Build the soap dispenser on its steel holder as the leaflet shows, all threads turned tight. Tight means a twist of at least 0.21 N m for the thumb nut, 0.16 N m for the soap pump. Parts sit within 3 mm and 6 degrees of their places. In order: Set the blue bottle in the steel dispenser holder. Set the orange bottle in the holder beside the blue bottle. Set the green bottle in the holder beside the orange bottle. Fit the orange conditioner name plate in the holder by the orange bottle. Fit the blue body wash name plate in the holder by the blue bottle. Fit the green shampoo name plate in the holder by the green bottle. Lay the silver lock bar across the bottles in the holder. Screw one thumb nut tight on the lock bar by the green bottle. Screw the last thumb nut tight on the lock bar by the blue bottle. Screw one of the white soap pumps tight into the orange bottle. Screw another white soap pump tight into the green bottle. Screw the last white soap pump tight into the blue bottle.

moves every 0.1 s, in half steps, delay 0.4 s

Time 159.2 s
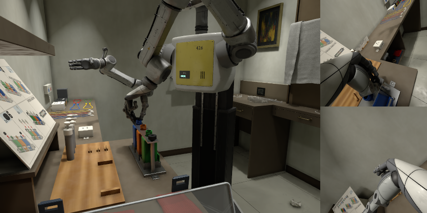C512 R388499553499504400400508501104t509490633i525612635m507613635r489613631e477545637 L474558467500600500596500473020t516468634i527433635m507429636r488453560e529434427

Lt499505500i499493500m500497500r500501505
Li500496500r501501506
L504496501t500501500r501501506
L503480500r500501505e507488504
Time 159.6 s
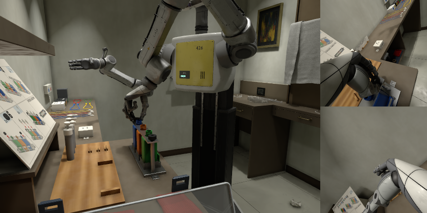C512 R388499552499504400400508501104t509490633i525612635m507613635r489613631e477546637 L474558467500600500596500474025t515470634i526430635m507427636r488453560e529434427

L502468501500492500500r500502504e515480504
L502474501500454500500r500501503e504494501
L503488503500414500500e482518506
L504498501500392500500e459528521
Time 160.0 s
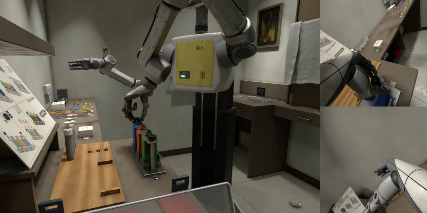C512 R388499553499504400400508501104t509490633i525612635m507613635r489613631e477546637 L474557467500600500596500474032t515474634i525425635m507425636r489455568e529433427

L503500500500386500500
L502500501500386500500e437526557
L502500501497386500500
L504498501497386500500
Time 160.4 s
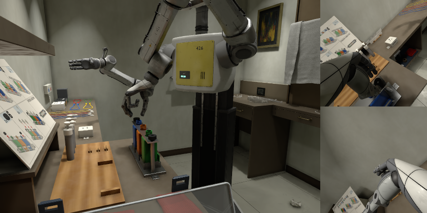C512 R389499552499504400400508501104t509490633i525612635m507613635r489613631e477546637 L474553467500600500597500524032t515474634i526425635m507425636r489456571e527434428

L504500501498386499500
L503500500500386500500
L502500501500384500500e464548527
L502500501498384499500
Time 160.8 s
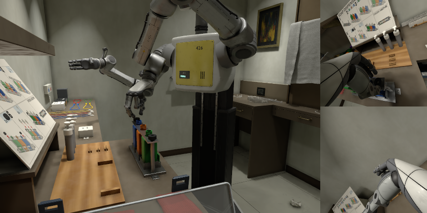C512 R388499553499504400400508501104t509490633i525612635m507613635r489613631e477545637 L474553467500600500558500581032t515474634i526425635m507425636r489456571e518438436

L503500503498386499500
L503500500500388500500
L504500498500388500500
L503500497500386500500
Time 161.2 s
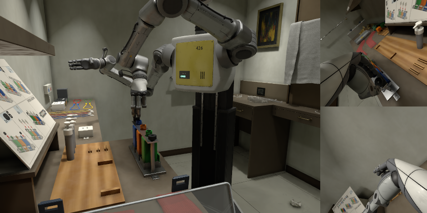C512 R388499552499504400400508501104t509490633i525612635m507613635r489613631e477546637 L474553467500600500470500595032t515474634i526425635m507425636r489456571e509449443

L503500500500386500500e510542459
L503500500502386501500
L503500500502388501500
L504500498502388501500
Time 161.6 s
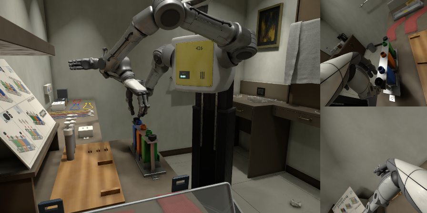C512 R388499552499504400400508501104t509490633i525612635m507613635r489613631e477545637 L474553467500600499410500544032t515474634i526425635m507425636r489456571e508460438

L504500498502386501500
L504500498502384501500e563504425
L504500498502386501500
L503498500502386501500
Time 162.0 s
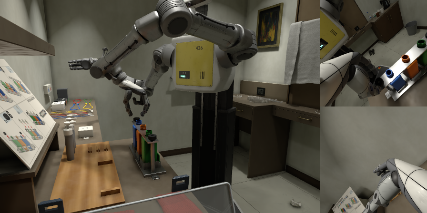C512 R388499553499504400400508501104t509490633i525612635m507613635r489613631e477546637 L474553467500600499406500466032t515474634i526425635m507425636r489456571e514466426

L503498500502386501500
L504498498500386503500
L504498498500386503500
L504498501500386503500
